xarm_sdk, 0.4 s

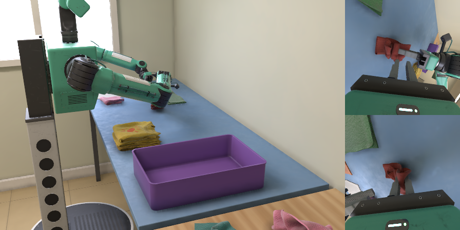R 557 288 44, -2 41 -91, 3 -91 -41, 13. L 537 361 105, 12 -79 -60, 9 -59 80, 20. Base. Camera -58 -1732 740, 31 89 -34, 94 -33 -2
right.set_servo_cartesian([557.0, 287.6, 44.3, -155.8, 0.2, 2.3])
right.set_gripper_position(101)
left.set_servo_cartesian([537.2, 361.3, 105.1, 126.7, 0.2, 8.6])
left.set_gripper_position(152)
base.move(0.0, 0.0, 0.0)

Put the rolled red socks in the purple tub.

right.set_servo_cartesian([556.6, 280.6, 90.4, -157.3, 0.1, 4.3])
right.set_gripper_position(50)
left.set_servo_cartesian([537.2, 361.2, 105.3, 126.7, 0.1, 8.6])
base.move(0.0, -0.1, 0.0)
